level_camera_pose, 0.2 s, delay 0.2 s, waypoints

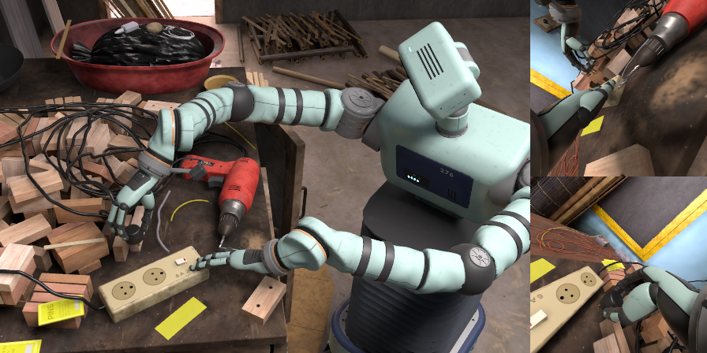R -224 759 752, -6 98 -18, -75 -17 -64, 28, tips 13 20 105, 18 61 105, 3 60 106. L -32 855 709, -20 98 4, 96 21 -19, 25, tips 47 -87 63, 23 -120 81, 4 -129 86. Camera 861, 2 64 77, 100 -2 0
R444690438494598482425483436028t500500500i500500500m500500500 L492714427480598504596521481025t500500500i500500500m500500500

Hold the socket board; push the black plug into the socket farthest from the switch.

R443691429487598485420481444013t503533487i499478493m501487495 L492714427481598504596519481023t500500499i500501501m500506506
